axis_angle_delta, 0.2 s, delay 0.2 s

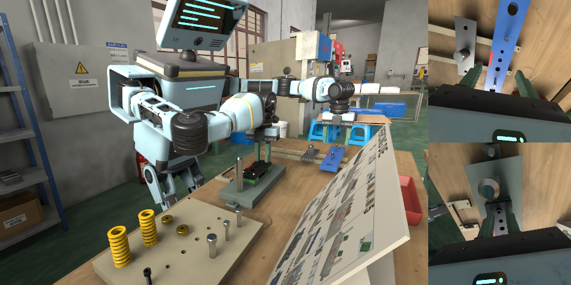R 415 20 86, 0 -1 -100, 99 17 0, 25. L 586 333 97, 0 0 -100, 100 9 0, 72. Base. Camera 784 -653 377, -64 71 -28, 75 66 -6

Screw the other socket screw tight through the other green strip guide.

right position: -0.1 0.1 1.0; rotation: 0.44 0.29 0.85 0.1; gripper: 2.2
base: 0.0 0.0 0.0
